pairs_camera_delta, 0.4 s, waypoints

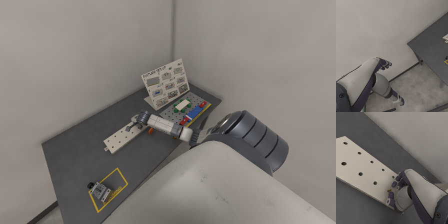R -215 110 814, 0 65 76, -70 -54 46, 6, tips 17 32 107, 18 62 108, 7 43 74, -10 40 66, -21 39 60. L -561 334 29, 0 64 77, 71 54 -45, 96, tips 15 12 123, 21 -106 124, 4 -106 125, -13 -107 122, -28 -104 102. Base. Head -45 50. Camera 720, 0 -64 -77

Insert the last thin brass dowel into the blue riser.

R: position x=+0 y=+8 z=+9 grip=+1 thumb thumb_x=+0 thumb_y=+0 thumb_z=+0 index index_x=+0 index_y=+0 index_z=-1 middle middle_x=+0 middle_y=+0 middle_z=-1 ring ring_x=+0 ring_y=-1 ring_z=-1 little little_x=+0 little_y=+0 little_z=+0 | L: position x=+0 y=+0 z=+0 | base forward=+0 left=+0 turn_left=+0.0 | head pan=+0.1 tilt=+0.0
